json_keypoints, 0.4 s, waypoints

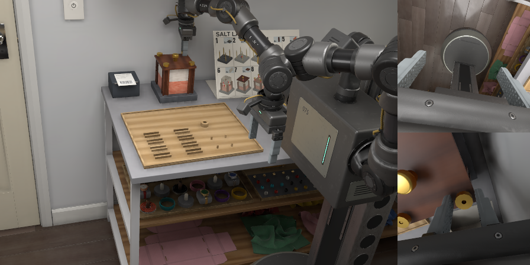R 271 -851 177, 0 1 -100, -18 -98 -1, 34. L 370 112 307, 0 0 -100, 0 -100 0, 110. Base. Camera 927 1041 982, -32 -79 -52, -94 33 8
{"right": {"points": [271.8, -851.9, 297.2, 276.0, -824.5, 177.4, 266.5, -877.9, 177.1]}, "left": {"points": [370.2, 112.1, 427.1, 370.2, 47.0, 307.2, 370.1, 177.0, 307.1]}, "base": [0.0, 0.0, 0.000]}

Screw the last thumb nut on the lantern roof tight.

{"right": {"points": [271.8, -850.8, 298.4, 265.5, -835.1, 178.4, 277.0, -866.4, 178.4]}, "left": {"points": [370.0, 112.1, 427.2, 370.0, 47.0, 307.3, 369.9, 177.0, 307.2]}, "base": [0.2, 0.0, 0.000]}
